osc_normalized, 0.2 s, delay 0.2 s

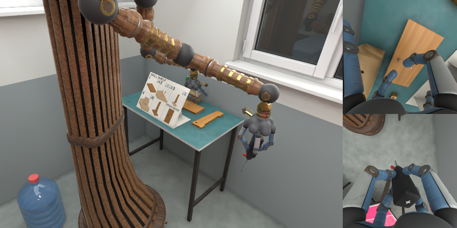R 717 -63 269, 0 0 -100, 99 -10 0, 34, tips 0 -28 176, 31 -8 178, 13 26 176, -22 9 175. L 307 760 61, 1 -2 -100, 63 -78 2, 29, tips 0 25 163, 144 0 159, 0 -24 162, -145 0 159. Base. Camera 522 -1042 964, -18 85 -50, 97 23 5

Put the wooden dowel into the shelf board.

[0.000, 0.000, 0.000, 0.000, 0.000, 0.000, 0.81, 0.000, 0.000, 0.000, 0.000, 0.000, 0.000, 0.000, 0.000, 0.000, 0.000, 0.000, 0.000, -0.012, -0.036, 0.117, 0.000, 0.000, 0.000, 0.70, 0.000, 0.000, 0.000, 0.008, 0.000, -0.008, 0.000, 0.000, 0.000, 0.000, 0.000, 0.000, 0.000, 0.000, 0.000]
